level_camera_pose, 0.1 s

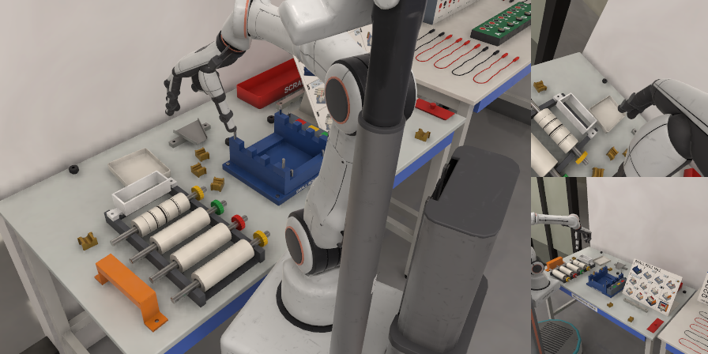R -151 663 1051, 0 100 0, -86 0 50, 136, tips 21 -16 175, 34 148 177, 9 149 178, -14 57 94, -31 55 85. Base. Camera 1762, 0 63 78, 100 0 0
R462666513500600500414500550136t500500500i500500500m500500500r500500500l500500500 B500500500

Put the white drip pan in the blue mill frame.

Ri500501500 B510509500
